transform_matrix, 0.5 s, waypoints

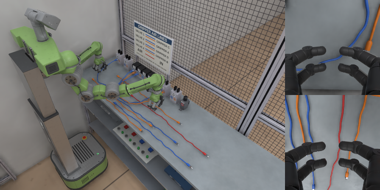R 497 -524 98, 0 0 -100, 99 13 0, 22, tips 18 -19 131, 18 19 131, -18 19 131, -18 -19 131. L 474 165 53, 0 0 -100, -100 -1 0, 22, tips 18 19 131, 18 -19 131, -18 -19 131, -18 19 131. Base. Camera -296 -1262 1217, 49 55 -68, 75 -66 1
right matrix: -0.130 0.991 0.000 0.497 0.991 0.130 0.003 -0.524 0.003 0.000 -1.000 0.098; gripper: 0.022; thumb: 0.018 -0.019 0.131; index: 0.018 0.019 0.131; middle: -0.018 0.019 0.131; ring: -0.018 -0.019 0.131
left matrix: 0.010 -1.000 0.000 0.474 -1.000 -0.010 -0.002 0.165 0.002 0.000 -1.000 0.053; gripper: 0.022; thumb: 0.018 0.019 0.131; index: 0.018 -0.019 0.131; middle: -0.018 -0.019 0.131; ring: -0.018 0.019 0.131
base: 0.000 0.000 0.000

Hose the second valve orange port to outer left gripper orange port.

right matrix: -0.130 0.991 0.000 0.497 0.991 0.130 0.003 -0.523 0.003 0.000 -1.000 0.099; thumb: 0.018 -0.020 0.131; index: 0.018 0.020 0.131; middle: -0.018 0.019 0.130; ring: -0.018 -0.020 0.131
left matrix: 0.010 -1.000 0.000 0.475 -1.000 -0.010 -0.002 0.166 0.002 0.000 -1.000 0.053; gripper: 0.023; index: 0.018 -0.019 0.130; middle: -0.018 -0.020 0.131; ring: -0.018 0.020 0.131
base: -0.051 -0.015 0.002
